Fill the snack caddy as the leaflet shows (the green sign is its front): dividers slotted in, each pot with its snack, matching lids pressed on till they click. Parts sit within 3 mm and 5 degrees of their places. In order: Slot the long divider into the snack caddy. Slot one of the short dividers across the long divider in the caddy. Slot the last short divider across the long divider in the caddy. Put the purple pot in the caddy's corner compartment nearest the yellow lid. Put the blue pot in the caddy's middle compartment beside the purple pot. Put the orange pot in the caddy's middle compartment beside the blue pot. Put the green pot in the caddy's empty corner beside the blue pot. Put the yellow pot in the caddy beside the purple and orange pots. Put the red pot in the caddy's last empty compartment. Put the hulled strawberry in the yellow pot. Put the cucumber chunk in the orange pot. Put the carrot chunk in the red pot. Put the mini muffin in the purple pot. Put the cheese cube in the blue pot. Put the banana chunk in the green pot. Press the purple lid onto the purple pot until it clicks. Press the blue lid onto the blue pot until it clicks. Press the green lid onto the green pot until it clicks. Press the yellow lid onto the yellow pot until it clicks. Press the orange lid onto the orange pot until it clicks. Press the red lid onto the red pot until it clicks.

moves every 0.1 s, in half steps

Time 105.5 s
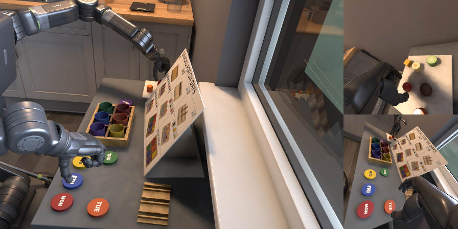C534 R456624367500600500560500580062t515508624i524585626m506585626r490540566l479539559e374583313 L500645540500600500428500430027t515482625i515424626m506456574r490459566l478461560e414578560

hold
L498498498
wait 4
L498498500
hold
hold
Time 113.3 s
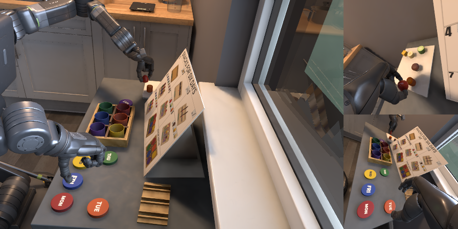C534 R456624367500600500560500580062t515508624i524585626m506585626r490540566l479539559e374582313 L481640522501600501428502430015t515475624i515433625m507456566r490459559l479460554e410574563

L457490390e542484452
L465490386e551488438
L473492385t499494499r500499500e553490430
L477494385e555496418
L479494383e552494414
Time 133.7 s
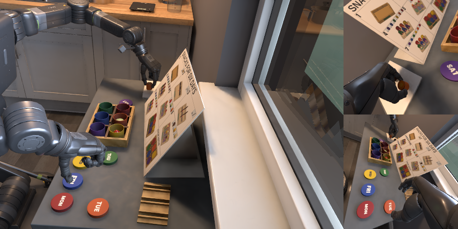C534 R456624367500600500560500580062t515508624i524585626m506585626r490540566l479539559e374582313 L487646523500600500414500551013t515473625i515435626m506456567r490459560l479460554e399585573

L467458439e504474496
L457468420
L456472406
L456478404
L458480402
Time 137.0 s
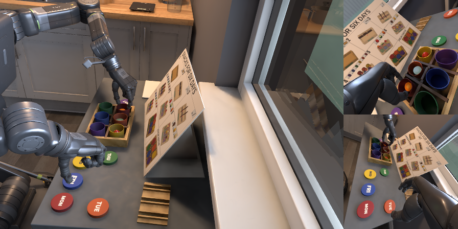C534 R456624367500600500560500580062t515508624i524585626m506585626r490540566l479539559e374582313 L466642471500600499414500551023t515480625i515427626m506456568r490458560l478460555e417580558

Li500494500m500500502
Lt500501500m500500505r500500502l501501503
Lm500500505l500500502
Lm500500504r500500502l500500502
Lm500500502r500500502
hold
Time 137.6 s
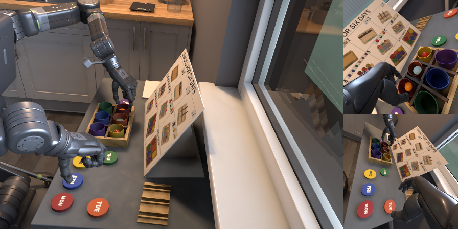C534 R456624367500600500560500580062t515508624i524585626m506585626r490540566l479539559e374582313 L466642471500600499414500551028t515483625i515424626m506456574r490458563l478461560e417580558

L498488502r500501501
L498472502r500501501
L501462516
L506466544500500498500r500501501
L511480577r500501501
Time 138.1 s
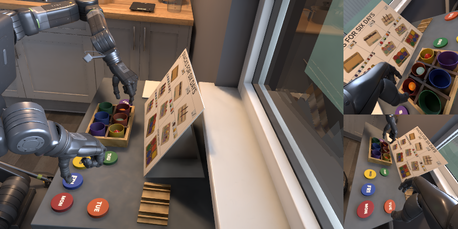C534 R456624367500600500560500580062t515508624i524585626m506585626r490540566l479539559e374582313 L466637474500600499414500551027t515483625i515424626m506456574r490459565l478461560e414577560

L516496603e442502556
L523506615e438506555
L533510617e442510548
L547510612500500498500e457514534
L560512603e475514519
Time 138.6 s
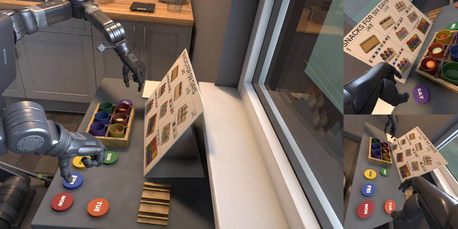C534 R456624367500600500560500580062t515508624i524585626m506585626r490540566l479539559e374582313 L474638501501600499414501551027t515483625i515424626m506456574r490460566l478461560e400579572

L574512589e500514502
L587510578e521514487
L593512566500500498500e535516475
L590510556e541516470
L574514545e539518470
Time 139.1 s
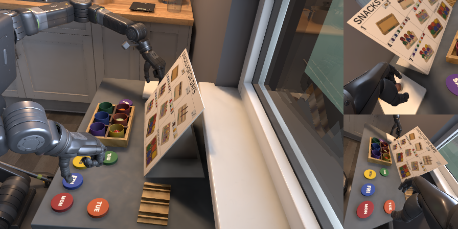C534 R457624367500600500560500580062t515508624i524585626m506585626r490540566l479539559e374582313 L494641519501600498414502551027t515483625i515424626m506456574r490460566l478461560e405583569

L557516534e531518473
L535512521
L516506511
hold
hold
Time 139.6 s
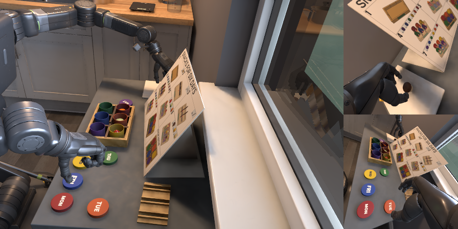C534 R456624367500600500560500580062t515508624i524585626m506585626r490540566l479539559e374582313 L503644524502600499414502551027t515483625i515424626m506456574r490460566l478461560e410586565

hold
L498522502t500495500i500506500
L498542502
L496546500t500495500i500506500
L498524500t500495500i500506500
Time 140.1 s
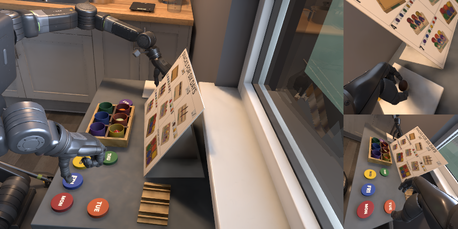C534 R456624367500600500560500580062t515508624i524585626m506585626r490540566l479539559e374582313 L503651524502600499414502551019t515478625i515430626m506456574r490460566l478461560e410589565

L498508500500500498500t500495500i500506500
Lt500495500i500507500
Lt500499499i500503499
Lt501495499i501506498m500500499r500500499l501500499
Lt501494498i501506498m500500497r500500497l501500497
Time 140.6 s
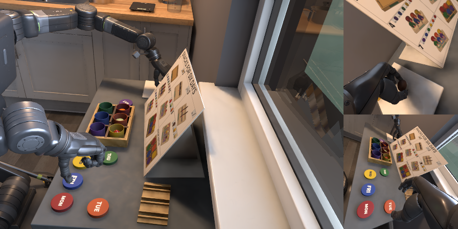C534 R456624367500600500560500580062t515508624i524585626m506585626r490540566l479539559e374582313 L503652524502600499414503551015t515475624i515435625m506456574r490460565l479461559e410589565

Lt500493499
Lm500500497r500500497l500500497
Lm500500497r500500497l500500498
Lm500500497l500499498
hold
Lt501494499m500500497r500499499l500499498
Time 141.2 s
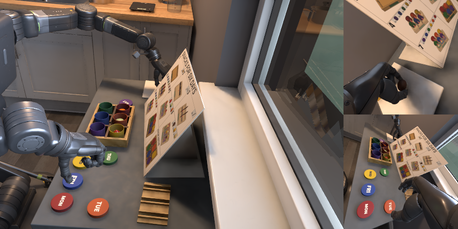C534 R456624367500600500560500580062t515508624i524585626m506585626r490540566l479539559e374582313 L503652524502600499414503551014t515475624i515434625m507456568r490460560l479460555e410589565

L498490500
L498478500
L494458498r499499499
L484442493
L463438478e477462519
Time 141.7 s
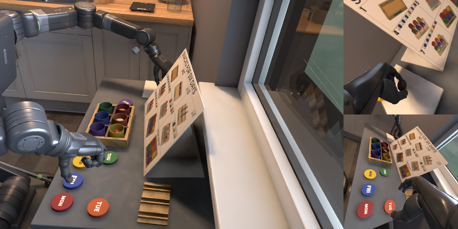C534 R456624367500600500560500580062t515508624i524585626m506585626r490540566l479539559e374582313 L502645523503600499414503551014t515475624i515434625m507456566r490459559l478460553e409587566

L434450459
L414468444
L411482432
L417490424
L424492415e496486502
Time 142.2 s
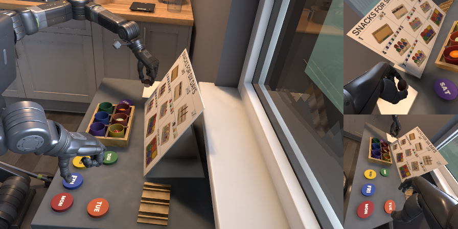C534 R456624367500600500560500580062t515508624i524585626m506585626r490540566l479539559e374583313 L484638509503600499414503551014t515475624i515434625m507456566r490459559l478459553e401580572

L432492409e510484490
L440494401e527484477
L444494400e535488471
L448496398e546488460
L452496398
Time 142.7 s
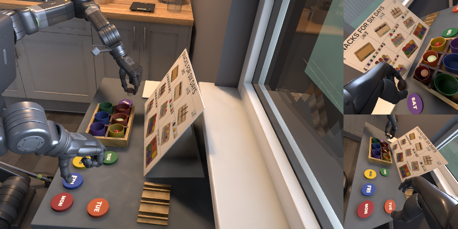C534 R456624367500600500560500580062t515508624i524585626m506585626r490540566l479539559e375583313 L469637486503600499414503551014t515475624i515434625m507456566r490459559l478459553e407577566

L452494396
L452494396
L452496396
L452496396e557490422
L452496396e556490412
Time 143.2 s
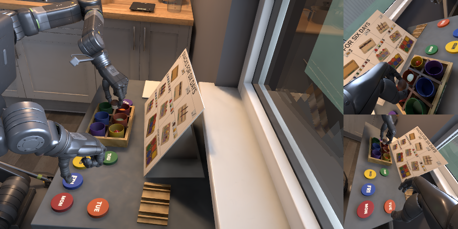C534 R456624367500600500560500580062t515508624i524585626m506585626r490540566l479539559e374583313 L458636460502600499414502551014t515475624i515434625m507456566r490459559l478459553e421576551

L454496402e550492412
L458498412e542498416
L465504428e533502427
L474506445e523502441
L481508465
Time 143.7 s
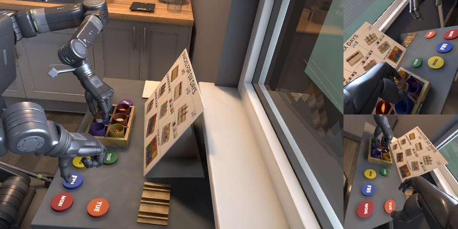C534 R456624367500600500560500580062t515508624i524585626m506585626r490540566l479539559e375583313 L449637440502600499414502551014t515475624i515434625m507456566r490459559l478459553e431575532

hold
hold
hold
L498498502
L498500500
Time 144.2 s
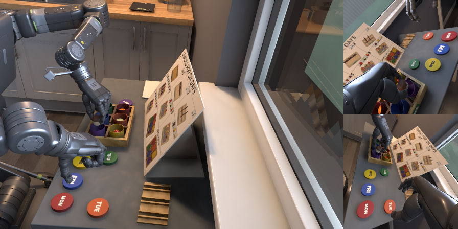C534 R456624367500600500560500580062t515508624i524585626m506585626r490540566l479539559e375582313 L448637438502600499414503551014t515475624i515434625m507456566r490459559l478459553e431575529

L498512500500500498500
L498522502500500496500
L498524502
L498516502
L498508502
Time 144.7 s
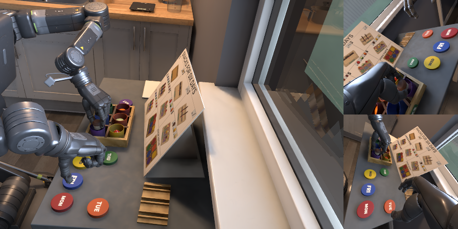C534 R456624367500600500560500580062t515508624i524585626m506585626r490540566l479539559e374582313 L448642437504600499414504551014t515475624i515434625m507456566r490459559l478459553e432578529

L498502502
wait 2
Lt500497499i500503499
Lt500499500i500501500
Lt500501500i500499500
Lt500502500i500498500
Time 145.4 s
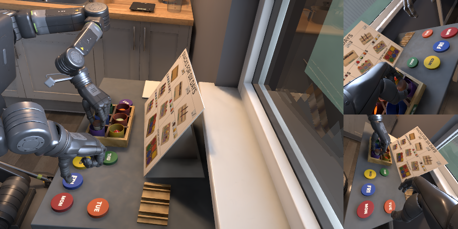C534 R456624367500600500560500580062t515508624i524585626m506585626r490540566l479539559e374582313 L448642437504600499414504551016t515476625i515433626m507456566r490459559l478459553e432579529

Lt500502500i500498500
Lt500503500i500497500
Lt500506500i500494500m500500503r500500502l500500502
Lt500505500m500500505r500500503l500501504
Lt500503500i500496500m500500506r500500504
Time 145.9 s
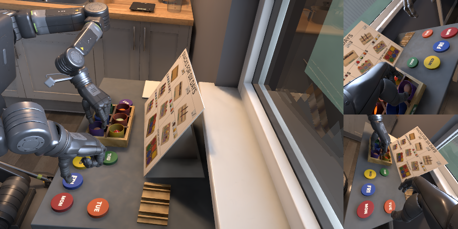C534 R456624367500600500560500580062t515508624i524585626m506585626r490540566l479539559e374582313 L448642437504600499414504551025t515481624i515426625m507456570r490459562l478460556e432579529

Lm500500505l501501503
Lr500500502l501501502
Lr500500502l501500502
L498488502
L498472502r500501501
L505462516r500501501
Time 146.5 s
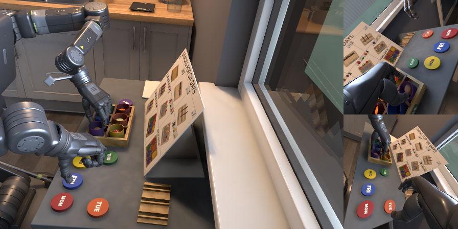C534 R456624367500600500560500580062t515508624i524585626m506585626r490540566l479539559e374582313 L448640438504600499414504551026t515482624i515425625m507456574r490459565l479461559e432577529

L514466541502498500500
L525478571504498498500e473476561
L534488594506498498500t500499500
L540496608506496498500
L541500612506496498500
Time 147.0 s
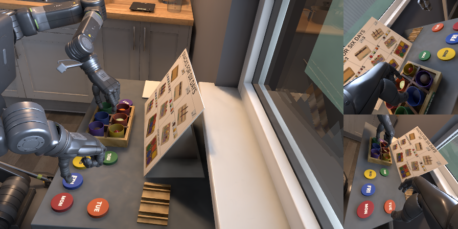C534 R456624367500600500560500580062t515508624i524585626m506585626r490540566l479539559e374582313 L455635455505600503413503550025t515481624i515425625m507456574r490460566l479461559e425573544

L539502610506496498500
L541504610506496498500e447502574
L541504610506496498500e445500568
L541504610506496498500e445504562
L541502612506496496500e444508558
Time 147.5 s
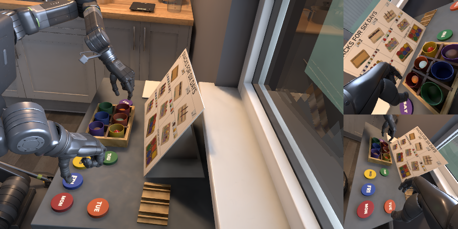C534 R456624367500600500560500580062t515508624i524585626m506585626r490540566l479539559e374583313 L465637481506600508412502547025t515481624i515425625m507456574r490460566l479461559e412575562

L541504612506496496500e448508548
L543502610506496496500e452506540
L548504606506496498500e461508532
L556504602506496498500e473508521
L562504597506496498500e486506511
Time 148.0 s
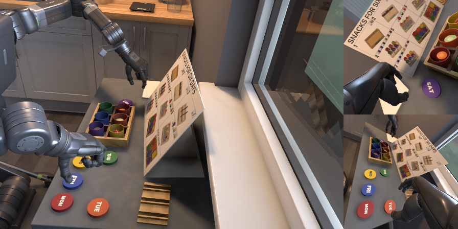C534 R456624367500600500560500580062t515508624i524585626m506585626r490540566l479539559e374583313 L477638508508599513410501544025t515481624i515425625m507456574r490460566l479461559e401577571

L570504591506496496500e498504502
L576506585506496496500e508504494
L585506580506496496500
L589506574506496498500
L593508568506496498500
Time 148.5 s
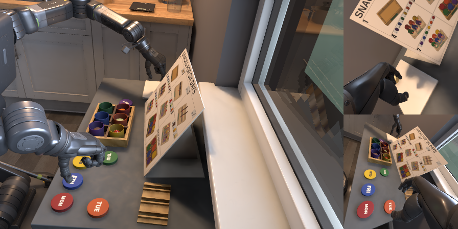C534 R456624367500600500560500580062t515508624i524585626m506585626r490540566l479539559e374582313 L497640528509598518409500541025t515481624i515425625m507456574r490460566l479461559e404578569

L595506564506496496500
L591506562506496496500
L584506558506496496500
L568510545506498496500e548520450
L551512532
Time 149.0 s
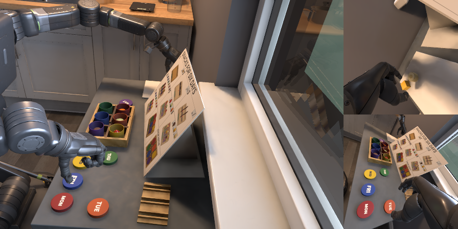C534 R456624367500600500560500580062t515508624i524585626m506585626r490540566l479539559e374582313 L518642543509597522408500539025t515481624i515425625m507456574r490460566l479461559e416583558

L531512521
L514506511502498498500
L502500504
hold
hold
